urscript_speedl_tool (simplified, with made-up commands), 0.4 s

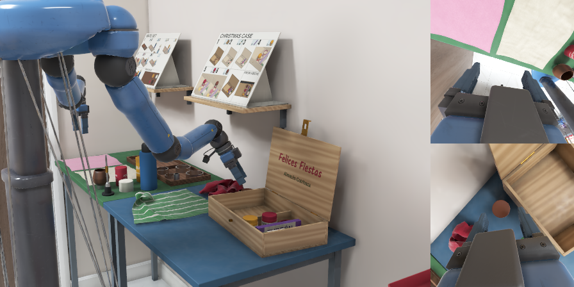R 97 554 1897, 50 86 -5, -10 0 -100, 67. L -650 448 2391, 0 100 0, 62 0 -79, 94. Base. Camera 662, 0 21 98, 100 1 0

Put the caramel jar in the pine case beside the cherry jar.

right: speedl(in_tool([-0.023, -0.014, 0.093, 0.00, 0.00, 0.00]), a=5)
right: rq_move(72)
left: speedl(in_tool([0.000, 0.000, 0.000, 0.00, 0.00, 0.00]), a=5)
left: rq_move(0)
set_base([0.000, 0.000, 0.000])
